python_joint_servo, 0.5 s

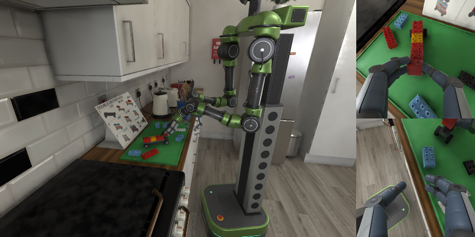R joints -17 -15 121 48 -104 45, 373 1 974, 38 47 -80, 86 -49 12, 38, tips 0 -28 145, 12 27 147, -12 27 147. L joints -22 -6 115 9 -61 105, 547 90 991, 63 28 -72, 22 -96 -18, 23, tips 0 19 143, 12 -20 146, -12 -22 146. Torso joints 729. Base. Camera 557 1092 1460, -8 -93 -35, -100 9 0
right.servo_j([-0.298, -0.256, 2.119, 0.844, -1.822, 0.783])
right.gripper.move(0.038)
right.move_thumb(0.000, -0.028, 0.145)
right.move_index(0.012, 0.027, 0.147)
right.move_middle(-0.012, 0.027, 0.147)
left.servo_j([-0.387, -0.110, 1.999, 0.152, -1.064, 1.827])
left.gripper.move(0.023)
left.move_thumb(0.000, 0.019, 0.143)
left.move_index(0.012, -0.020, 0.146)
left.move_middle(-0.012, -0.022, 0.146)
torso.move(0.729)
base.move(0.000, 0.000, 0.000)

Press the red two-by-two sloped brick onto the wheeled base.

right.move_thumb(0.000, -0.029, 0.146)
right.move_index(0.012, 0.027, 0.146)
right.move_middle(-0.012, 0.027, 0.146)
left.servo_j([-0.389, -0.116, 1.976, 0.151, -1.036, 1.826])
left.gripper.move(0.008)
left.move_thumb(0.000, -0.005, 0.132)
left.move_index(0.012, 0.001, 0.137)
left.move_middle(-0.012, 0.004, 0.135)
